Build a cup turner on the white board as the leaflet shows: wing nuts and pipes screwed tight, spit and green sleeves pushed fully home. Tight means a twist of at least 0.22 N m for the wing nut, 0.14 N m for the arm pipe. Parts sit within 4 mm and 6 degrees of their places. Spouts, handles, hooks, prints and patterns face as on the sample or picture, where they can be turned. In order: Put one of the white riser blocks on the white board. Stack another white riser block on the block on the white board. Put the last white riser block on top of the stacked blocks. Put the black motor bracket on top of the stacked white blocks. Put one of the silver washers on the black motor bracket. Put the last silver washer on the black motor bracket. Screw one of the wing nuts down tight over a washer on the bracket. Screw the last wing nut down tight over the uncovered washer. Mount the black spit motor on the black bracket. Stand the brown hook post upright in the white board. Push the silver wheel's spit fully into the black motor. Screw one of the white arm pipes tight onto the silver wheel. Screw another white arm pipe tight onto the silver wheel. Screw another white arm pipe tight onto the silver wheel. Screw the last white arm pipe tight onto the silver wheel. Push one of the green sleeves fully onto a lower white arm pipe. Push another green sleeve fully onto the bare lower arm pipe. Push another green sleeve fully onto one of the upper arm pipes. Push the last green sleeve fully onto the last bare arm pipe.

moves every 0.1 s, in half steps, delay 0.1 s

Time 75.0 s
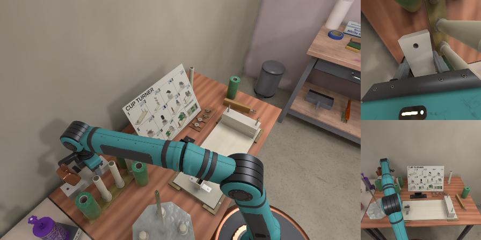C549 R418707364498600498575500434056

R503458500
hold
hold
hold
hold
R502478499
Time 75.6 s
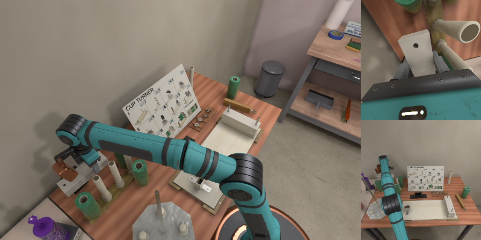C549 R418700364498600498575500434056

R502454499
R502414499
R504382502
R518366508500506500500
R539372517500514500500
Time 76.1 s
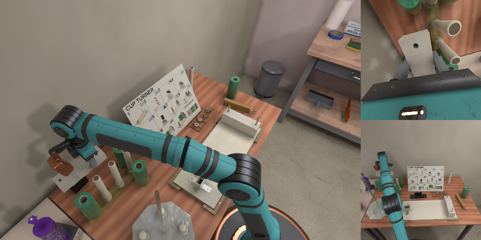C549 R418687364498600498575500434056

R576404532500526500500
R610436547500536500500
R639466558500546500500
R654482567500552500500
R660494570500556500500
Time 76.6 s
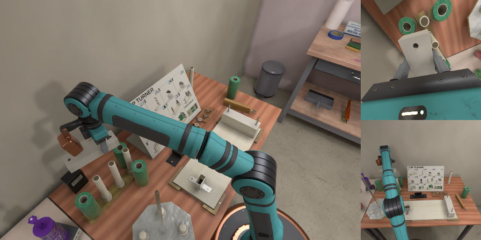C549 R432672371498600499562500421056

R664498571500556500500
R663498570500556500500
R664496571502556499500
R663496570502556499500
R663496570502556499500
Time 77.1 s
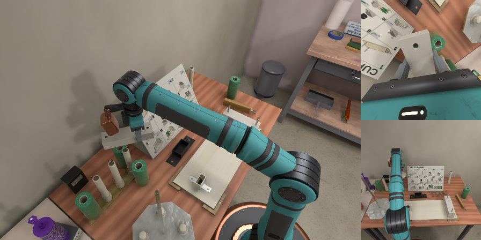C549 R468672387498600499524500403056

R664496569500556500500
R666496570500556500500
R666496570500556500500
R664496571502556499500
R663496570502556499500
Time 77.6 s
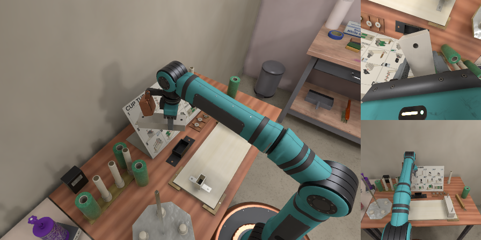C549 R500672401498600499485499401056

R663496570502556499500
R663500570502554499500
R663502570503550500500
R663512570503538500500
R663520570503526500500
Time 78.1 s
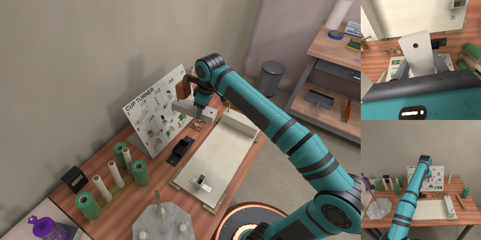C549 R532672415498600501450499414056

R661530568502514499500
R659536568
R659540568
R657542570
R654544567
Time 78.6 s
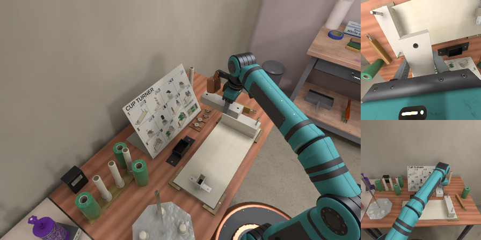C549 R564679429497600501442499419056

R643544563
R617546549
R586544537
R551536522
R525528510
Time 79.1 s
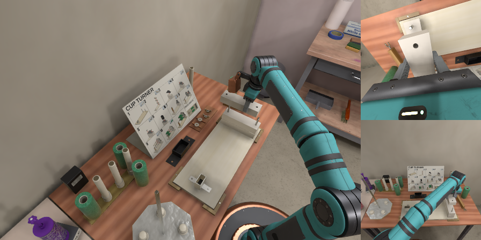C549 R588689439498600501442499419056

hold
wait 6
R502496496
hold
hold
R508498491501502502500
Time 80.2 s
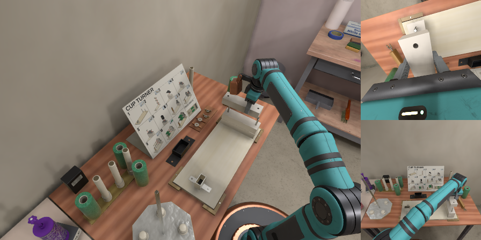C549 R590692440498600501442500418056

R515500487
R521504481
R523508480
R518510484
R512512489
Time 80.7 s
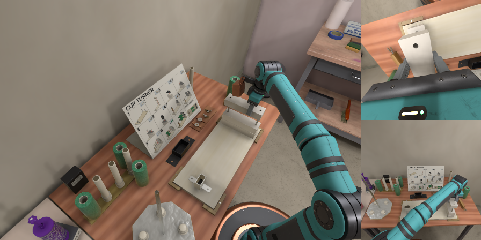C549 R592693438498600502442500419056

R506514495
R503514497
R502512496
R502508496
R500504497
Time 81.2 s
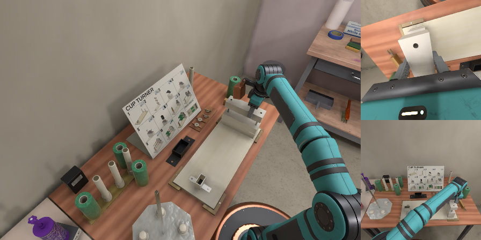C549 R594696437498600502441500419056

hold
hold
hold
R500500497
R500502497
R500506497
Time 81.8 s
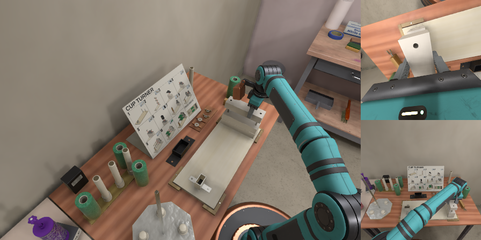C549 R593697437498600502441500419056

R502506496
R502506496
hold
hold
R500500497
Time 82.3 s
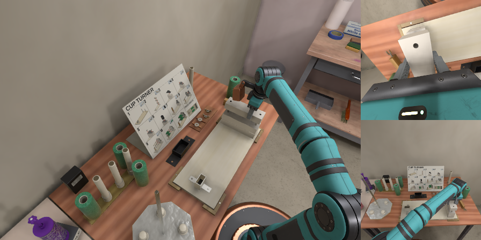C549 R593699437498600502442500419056

R500500497
R500502497
hold
R500504497
hold
R500506497
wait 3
R500504497
R500502497
R500498497
R500496497
R500494497
R502492496
hold
R502492496
hold
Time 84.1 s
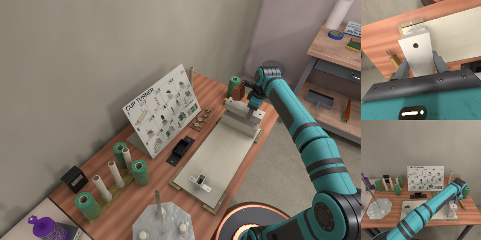C549 R593698437498600502442500419056

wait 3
R500496497
R500498497
hold
hold
R500500497
hold
R502502499
hold
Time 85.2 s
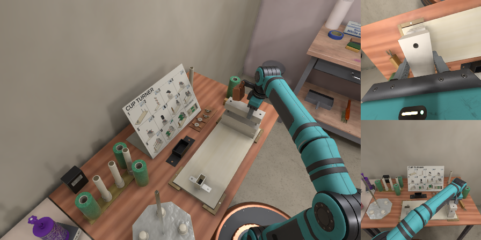C549 R593699437498600502442500419056

R502502499
hold
R500504497
hold
R500506497
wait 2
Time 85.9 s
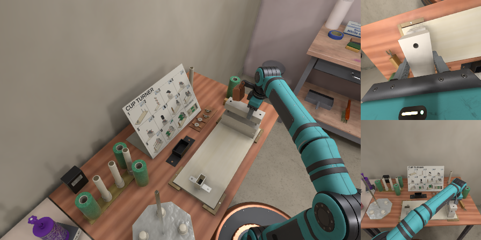C549 R593699437498600502442501419056

R500504497
hold
R502500499
R502498499
R502496499
R500492497
hold
R502490496
hold
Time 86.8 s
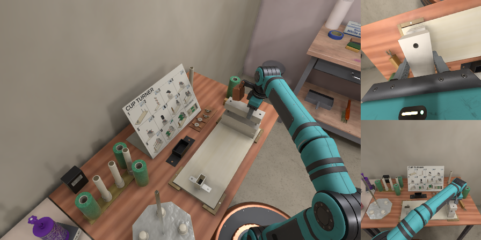C549 R593699437498600501442500419056

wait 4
R502498499
hold
R503500497
R503500497
R503500497
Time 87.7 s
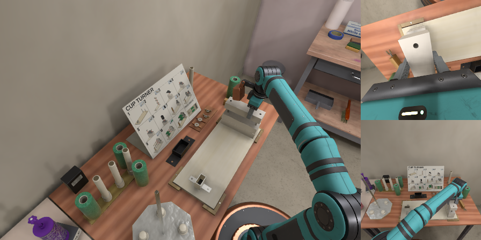C549 R593698437498600502442500419056

R502500499
R502500499
R502500499
R500500497
R502500496
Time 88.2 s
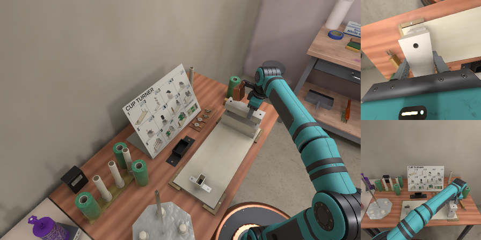C549 R594699437498600502442500419056

R502500496
R503500497
R502500499
hold
hold
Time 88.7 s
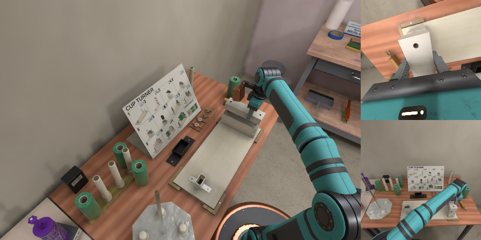C549 R594700437498600502442500419056

hold
R500502497
R500510497
R500524497
R502534499
R503538497
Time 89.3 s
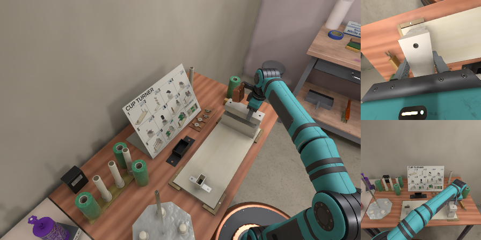C549 R594702437498600502442500419056

R502536496
R502526496
R500518497
hold
R502502499
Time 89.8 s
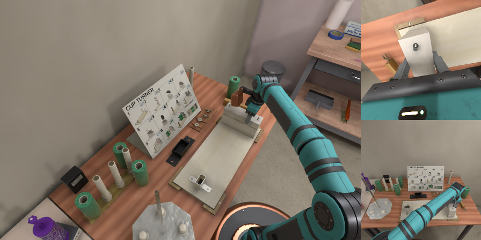C549 R594708437498600502442500419056

hold
hold
R502500499500500500512
hold
hold
hold
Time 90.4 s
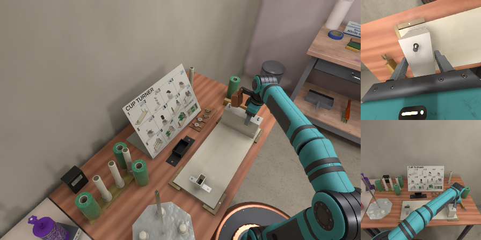C549 R594709437498600502442500419068

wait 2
R500486497
R500472497
R500450497
R495432494500498500500
R475426487500488500500
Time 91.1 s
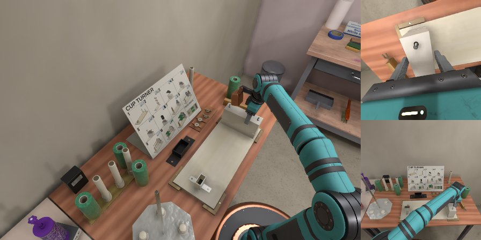C549 R594706437498600502442500419068

R449430478500474500500
R411450466502454499500
R381470456502438499500
R360494447502426499500
R350512445500422500500
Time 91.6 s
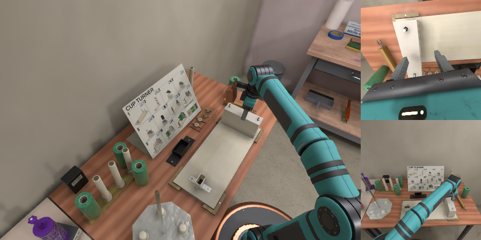C549 R582695433499600502459501409068

R346528443499420498500
R345538442499418498500
R345544442500418500500
R345546442498418501500
R349552444498418501500
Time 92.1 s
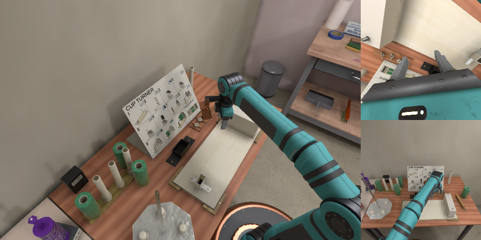C549 R552700423500600501513501401068

R350558445498418501500
R357568447498420501500
R366572450498424501500
R384568456498432501500
R405558464498442501500
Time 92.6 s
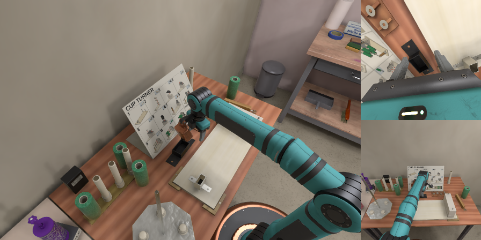C549 R525710413500600501559501419068

R434542473498458501500
R457528482498474501500
R478514490
R490506495500494500500
hold
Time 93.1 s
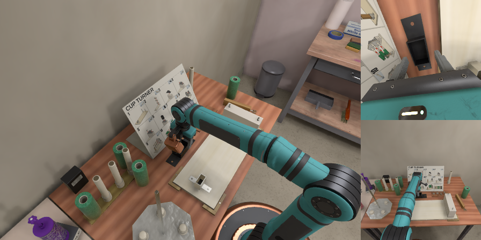C549 R509720407500600500583500444068

hold
hold
R500506497
R499518498
R497536500
R497552500
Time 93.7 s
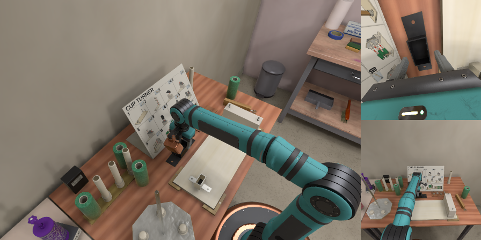C549 R508722407500600500583500445068

R499558498
R499556498
R502540499
R502526499
hold
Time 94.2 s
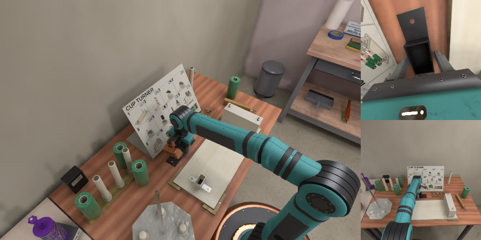C549 R507732408500600500583500444068

hold
hold
R502498499500500500460
R502498499500500500460
R502498499500500500460
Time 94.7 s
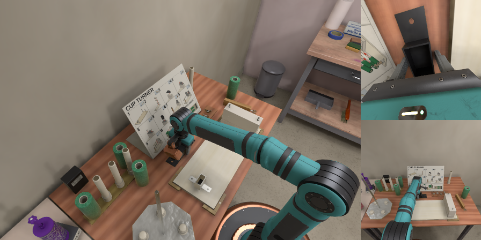C549 R507734408500600500583500444068

R502498499500500500490
R502498499500500500490
R502498499500500500490
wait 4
R500490497
R500482497
R502466499
R502452499
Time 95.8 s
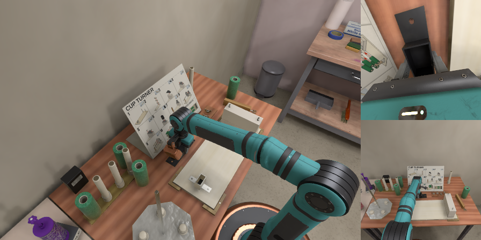C549 R507734408500600500583500444052

R502444499
R502440499
R502448499
R502460499
R500476497
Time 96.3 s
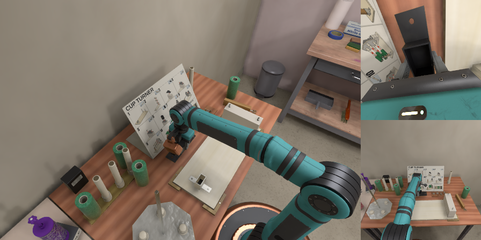C549 R507724408500600500583500444052

R500486497
hold
hold
hold
R514484504501508502500
R529470509501520502500
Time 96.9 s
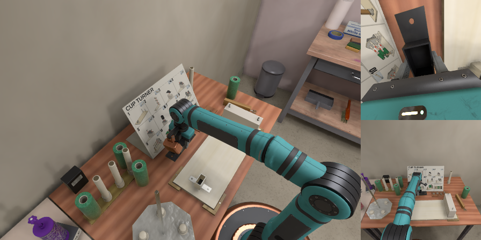C549 R507722408500600500583500444052

R557446519501540502500
R583426528500558500500
R608412538500574500500
R623406543500584500500
R634410547500588500500
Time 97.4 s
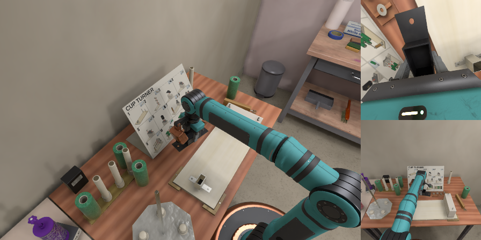C549 R521710413499600500560500420052

R641416549502590499500
R647422552502590499500
R648428553500592497500
R651434554500592497500
R651444554500590497500
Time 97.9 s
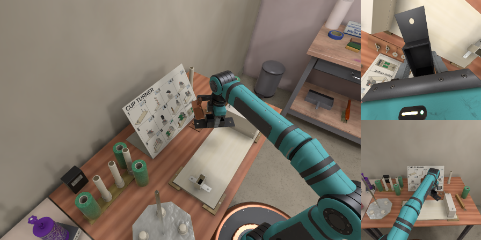C549 R549695423499600500502500400052

R650460552502586499500
R641476549502580499500
R615498540502564499500
R583512528500546497500
R549520516500528497500
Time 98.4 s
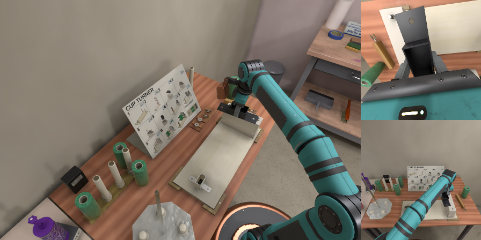C549 R574689432499600500453500412052

R524518506
R510512502
hold
hold
hold
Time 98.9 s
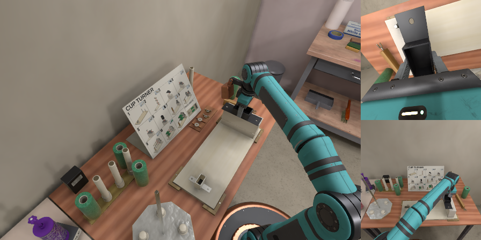C549 R580693435500600500442500418052

hold
R504496502
R508496509
R517498520501500502500
R524500530
R528500534
R528502534
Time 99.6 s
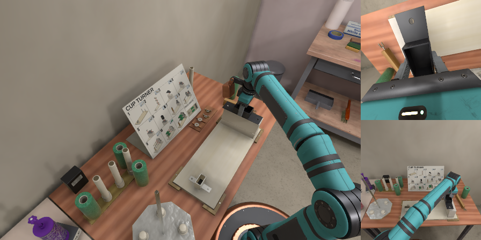C549 R582694437500600500442500418052

R522504526
R515506517
R508508506
R503508500
R502510499
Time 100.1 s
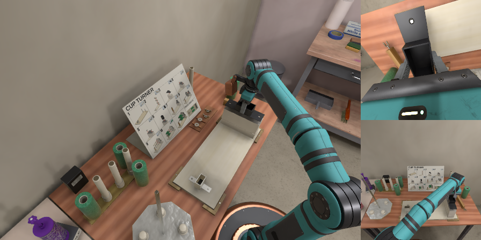C549 R586695443500600500442500418052

R500510497
R502508499
R502504496
R503500497
hold
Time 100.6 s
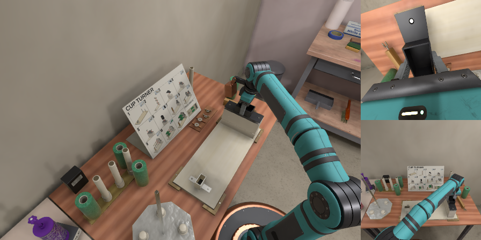C549 R586698443500600500442500418052

R502496499
hold
hold
R500498497
R500502497
R500504497
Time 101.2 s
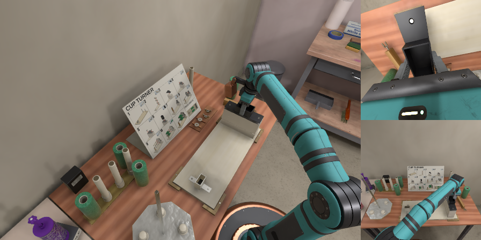C549 R586698443500600500442500418052

R502504499
R503502497
R503502497
R502500496
R500500497
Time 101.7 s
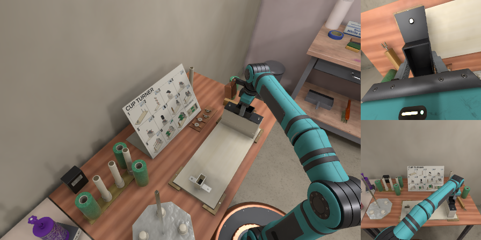C549 R586700443500600500442500418052

hold
R500498497
R500498497
R502500496
hold
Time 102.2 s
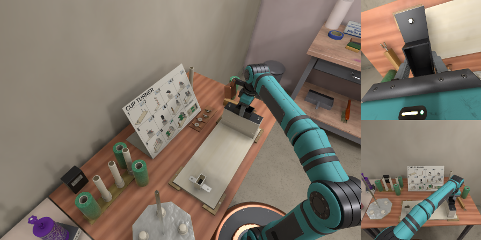C549 R585701443500600500442500418052

hold
R502498499
hold
hold
hold
R502498499501500502512
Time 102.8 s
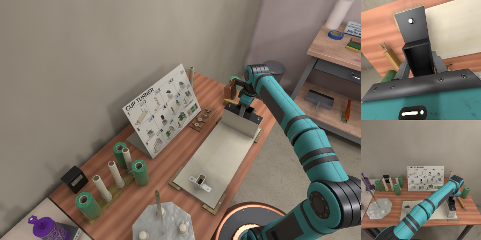C549 R586701443500600500442500418052

hold
hold
hold
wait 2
R502486496
R500472497
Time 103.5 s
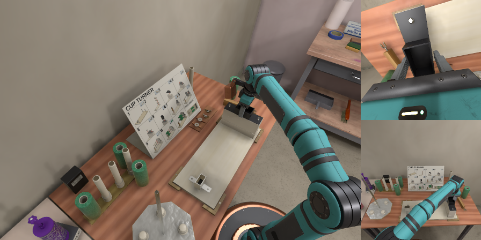C549 R586701443499600501442500418064

R497446497500498500500
R490426498500492500500
R466416501500480500500
R436418500500464500500
R400446505500444500500
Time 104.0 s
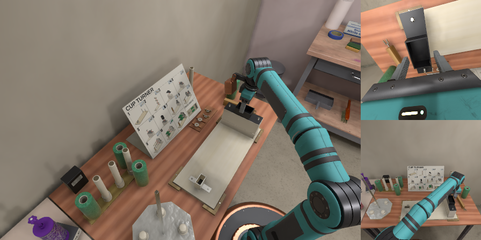C549 R584691443499600501445500416064

R375478506500428500472
R358522508500418500500
R352554508500414500500
R356580506500412500500
R365600507498412501500
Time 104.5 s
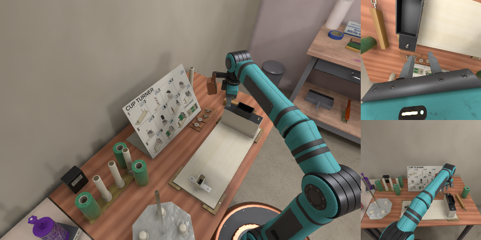C549 R560688445500600500489500401036

R379614505498412501500
R396624503498416501500
R416618502500424503500
R435602502500438503500
R455572500501456502500
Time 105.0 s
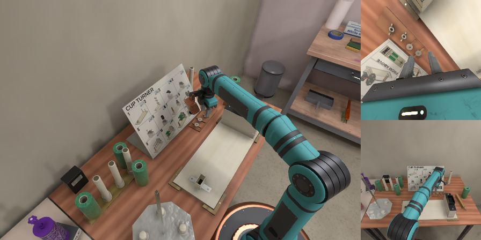C549 R537710446501600500546499411036

R470548500501472502500
R486524499501484502500
hold
hold
R500498497500500500500
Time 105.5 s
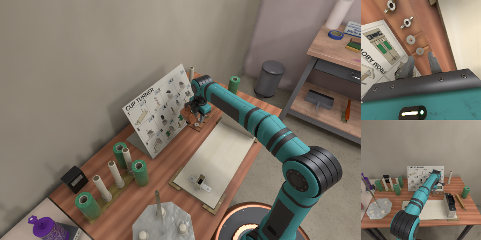C549 R530721447500600500564500423036

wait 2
R499504498
R499514498
R497530500
R496542498
R496546498
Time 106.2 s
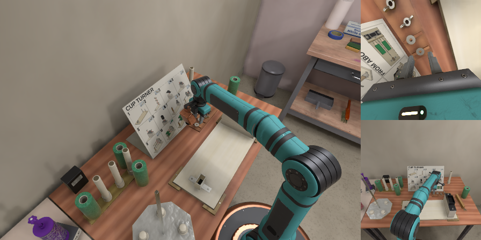C549 R530723447500600500564500423036

R499544498
R500532497
R502520499
R500510497
hold
